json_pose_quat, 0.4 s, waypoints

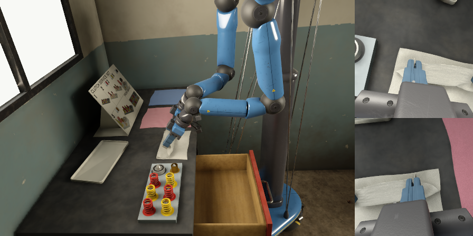R 431 25 860, 59 -10 -80, -17 -99 0, 3. L 453 160 858, 59 -10 -80, -17 -99 0, 3. Base. Camera 434 1205 1545, -3 -88 -48, -99 9 -9
{"right": {"position": [0.431, 0.025, 0.860], "rotation": [0.027, 0.946, -0.081, 0.313], "gripper": 0.003}, "left": {"position": [0.453, 0.160, 0.858], "rotation": [0.027, 0.946, -0.080, 0.311], "gripper": 0.003}, "base": [0.000, 0.000, 0.000]}

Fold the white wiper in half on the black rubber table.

{"right": {"position": [0.403, 0.029, 0.842], "rotation": [0.030, 0.943, -0.084, 0.320], "gripper": 0.005}, "left": {"position": [0.426, 0.167, 0.842], "rotation": [0.027, 0.944, -0.080, 0.320], "gripper": 0.004}, "base": [0.000, 0.000, -0.001]}
